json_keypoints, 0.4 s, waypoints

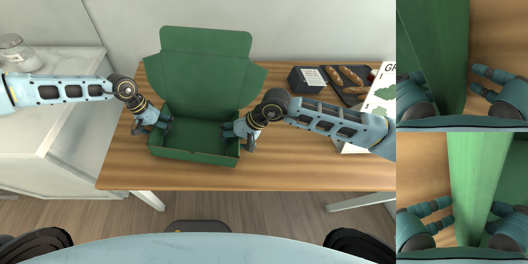R 418 -121 14, 5 33 -94, 15 93 33, 28, tips 19 -22 108, 19 22 108, -19 22 108, -19 -20 107. L 460 140 14, -5 -33 -94, 15 93 -33, 31, tips 19 22 109, 19 -26 110, -19 -25 110, -19 22 109. Base. Head 0 56. Camera 125 0 515, 56 0 -83, 0 -100 0
{"right": {"points": [411.4, -160.8, 126.8, 413.9, -143.3, 5.8, 421.2, -99.0, 21.7], "thumb": [18.6, -21.9, 107.8], "index": [18.6, 21.9, 108.2], "middle": [-18.6, 21.6, 108.1], "ring": [-18.6, -20.0, 107.1]}, "left": {"points": [465.8, 179.4, 127.3, 463.3, 163.7, 5.7, 455.8, 116.3, 22.6], "thumb": [18.6, 21.6, 109.4], "index": [18.6, -25.5, 109.9], "middle": [-18.6, -25.3, 109.9], "ring": [-18.6, 21.6, 109.1]}, "base": [0.0, 0.0, 0.000], "head": [0.002, 0.977]}

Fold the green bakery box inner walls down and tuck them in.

{"right": {"points": [408.9, -178.2, 121.2, 415.9, -131.6, 10.2, 419.4, -110.8, 21.8], "thumb": [18.6, -15.3, 105.3], "index": [18.6, 12.2, 104.3], "middle": [-18.6, 12.8, 104.1], "ring": [-18.6, -11.8, 104.3]}, "left": {"points": [468.7, 196.4, 122.1, 462.3, 158.3, 6.4, 456.4, 120.8, 27.2], "thumb": [18.6, 13.5, 109.4], "index": [18.6, -25.2, 109.5], "middle": [-18.6, -25.2, 109.7], "ring": [-18.6, 13.6, 109.0]}, "base": [0.0, -0.1, 0.000]}
